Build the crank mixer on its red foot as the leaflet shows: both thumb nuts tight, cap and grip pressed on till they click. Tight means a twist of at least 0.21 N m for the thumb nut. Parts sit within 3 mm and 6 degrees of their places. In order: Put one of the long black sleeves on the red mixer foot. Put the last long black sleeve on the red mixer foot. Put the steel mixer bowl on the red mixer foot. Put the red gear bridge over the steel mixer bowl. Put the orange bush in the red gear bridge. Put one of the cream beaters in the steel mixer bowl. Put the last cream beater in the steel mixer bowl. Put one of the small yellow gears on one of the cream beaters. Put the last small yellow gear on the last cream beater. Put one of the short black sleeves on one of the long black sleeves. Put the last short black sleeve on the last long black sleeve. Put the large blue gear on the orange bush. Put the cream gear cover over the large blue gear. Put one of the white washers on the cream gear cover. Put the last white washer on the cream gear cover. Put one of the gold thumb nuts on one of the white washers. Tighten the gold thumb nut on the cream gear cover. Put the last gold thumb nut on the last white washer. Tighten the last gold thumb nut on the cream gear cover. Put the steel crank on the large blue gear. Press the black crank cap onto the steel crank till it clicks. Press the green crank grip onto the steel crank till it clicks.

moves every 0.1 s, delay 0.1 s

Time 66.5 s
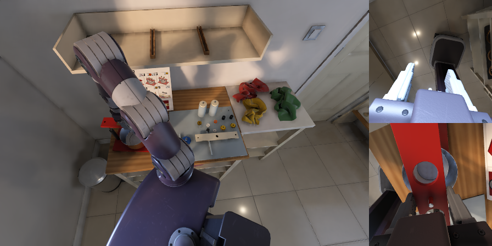C558 R429671356501600500504500600058e454555330 L404651208499600500540500592060e440534203 E433558

hold
hold
hold
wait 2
R502498499
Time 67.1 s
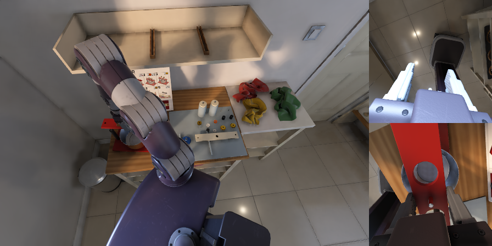C558 R429672356501600500504500600058e454555330 L404651208500600500540500592060e439534203 E433558

hold
hold
hold
R501499499
R501501499
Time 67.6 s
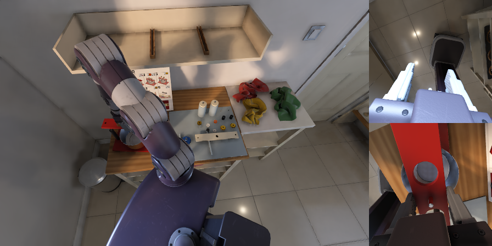C558 R430672356501600500504500600058e454555330 L404651208500600500540500592060e439534203 E433558

R501503499
R500503500
R500503500
R501502499
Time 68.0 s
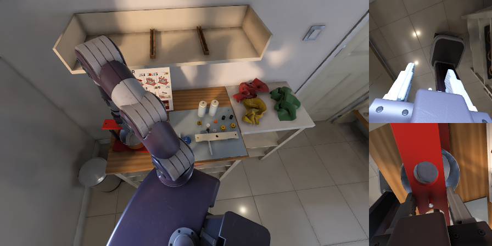C558 R429674356501600500504500600058e453557331 L404651208500600500540500592060e439534203 E433558

R501501499
hold
hold
hold
R501506499
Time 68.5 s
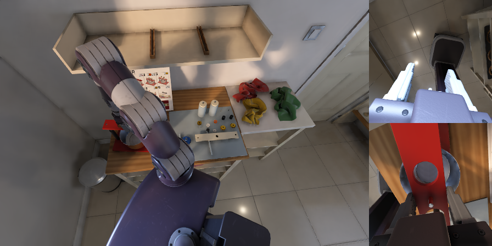C558 R429675356501600500504500600058e453557331 L404651208500600500540500592060e439534203 E433558

R501514499
R501520499
R501521499
R501520499
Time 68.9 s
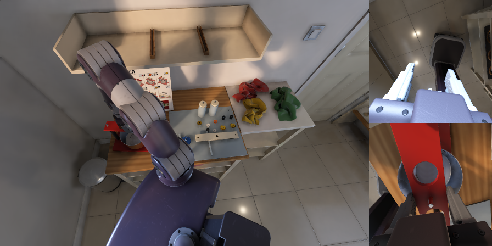C558 R429682356501600500504500600058e450563334 L404651208500600500540500592060e439534203 E433558

R501516499
R501509499
R501504499
hold
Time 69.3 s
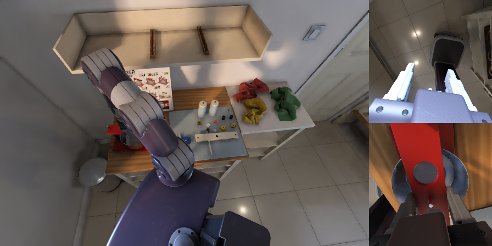C558 R430689356501600500504500600058e448568336 L404651208499600500540500592060e439534203 E433558

hold
hold
hold
R501500499500500500514
R501500499500500500510
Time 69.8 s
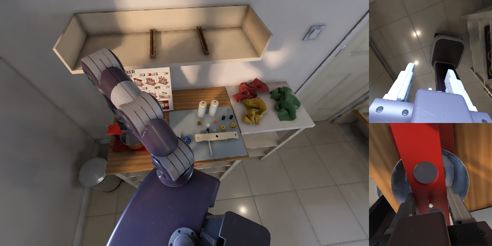C558 R429689356500600500504500600059e448568336 L404651208500600500540500592060e439534203 E433558

hold
hold
R501493499
R501483499
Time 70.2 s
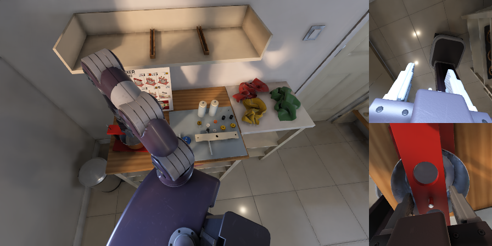C558 R430689356501600500504500600068e448567336 L404651208500600500540500592060e439534203 E433558

R504469500500501500500
R508457502500503500500
R517456504500505500500
R527464506500508500500
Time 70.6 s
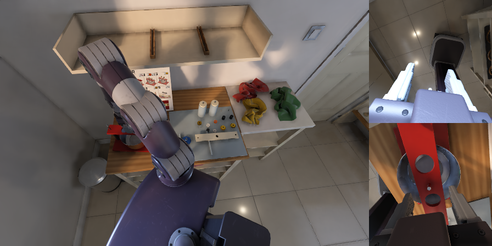C558 R433673357500600500508500600068e456555331 L404652208500600500540500592060e439534203 E433558

R531476508500510500500
R530488508500509500500
R528496507500509499466
R528498507500509499500
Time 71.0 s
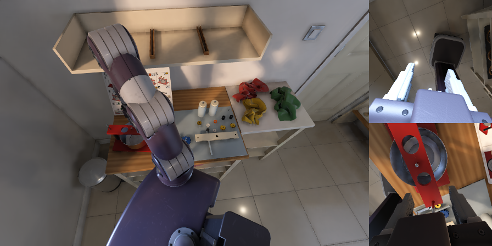C558 R445667361499600500521500598051e465549331 L404651208500600500540500592060e439534203 E433558

R534499508500511499500
R545499511501514500500
R550499513501515500500
R549499512501514499500
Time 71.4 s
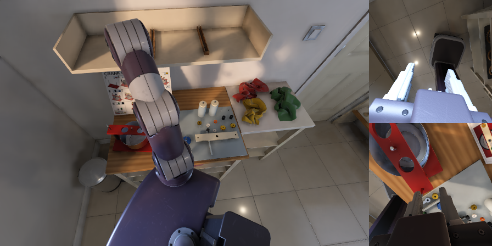C558 R462667365499600501539500592034e475548334 L404651208500600500540500592060e439534203 E433558

R543499510501513499500
R534500508501511499500
R528500507501509499500
R528500507501509499500
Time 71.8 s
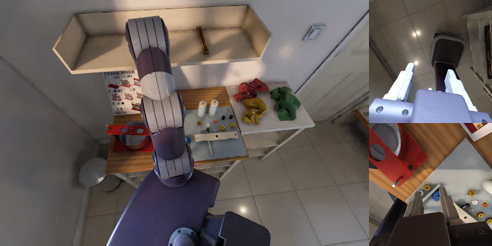C558 R477667369499600502554499584034e484547336 L404651208500600500540500592060e439534203 E433558

R535501508501511499500
R546502511501514499500
R550504513501515500500
R548505513501514500500
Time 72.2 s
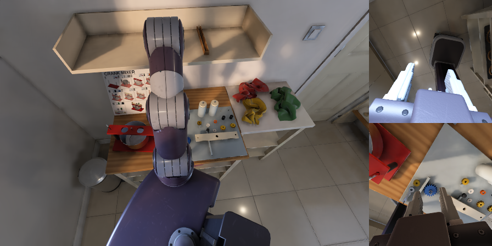C558 R495668374500600503569498572034e495549339 L404651208500600500540500592060e439534203 E433558

R541505510500512499500
R531504507500510499500
R526505506501509499500
R528506507501509499500
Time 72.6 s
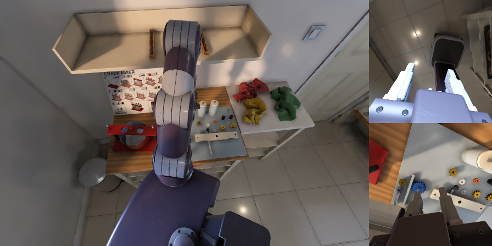C558 R510670377500600503580498561034e504552342 L404651208499600500540500592060e439534203 E433558

R534511509501511499500
R542518511501513499500
R545525511501514500500
R544530511501514500500
